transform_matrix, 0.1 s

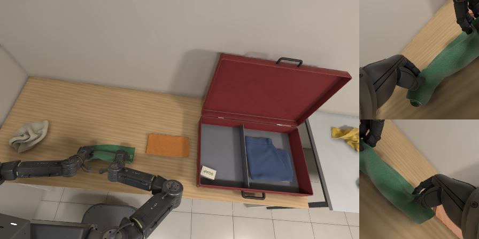R 457 -96 854, 12 1 -99, 99 9 12, 0, tips 13 38 102, 23 46 105, 3 48 106, -11 42 103, -23 42 92. L 458 71 854, 12 -1 -99, -99 10 -12, 2, tips 17 -36 102, 14 -53 106, 3 -48 104, -11 -45 102, -23 -45 92. Base. Camera 180 -328 1965, 45 -7 -89, 7 -99 12
right matrix: -0.086 0.989 0.118 0.457 0.996 0.086 0.008 -0.096 -0.002 0.118 -0.993 0.854; gripper: 0.000; thumb: 0.013 0.038 0.102; index: 0.023 0.046 0.105; middle: 0.003 0.048 0.106; ring: -0.011 0.042 0.103; little: -0.023 0.042 0.092
left matrix: -0.101 -0.988 0.115 0.458 -0.995 0.101 -0.011 0.071 0.000 -0.116 -0.993 0.854; gripper: 0.002; thumb: 0.017 -0.036 0.102; index: 0.014 -0.053 0.106; middle: 0.003 -0.048 0.104; ring: -0.011 -0.045 0.102; little: -0.023 -0.045 0.092
base: 0.000 0.000 0.000

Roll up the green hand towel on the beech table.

right matrix: -0.086 0.973 0.213 0.434 0.996 0.084 0.018 -0.096 0.000 0.214 -0.977 0.850; thumb: 0.017 0.062 0.088; index: 0.016 0.031 0.098; middle: 0.004 0.038 0.101; ring: -0.011 0.041 0.103
left matrix: -0.101 -0.972 0.214 0.434 -0.995 0.098 -0.025 0.070 0.003 -0.215 -0.977 0.849; gripper: 0.000; thumb: 0.017 -0.060 0.088; index: 0.017 -0.033 0.098; middle: 0.003 -0.041 0.101; ring: -0.011 -0.044 0.102
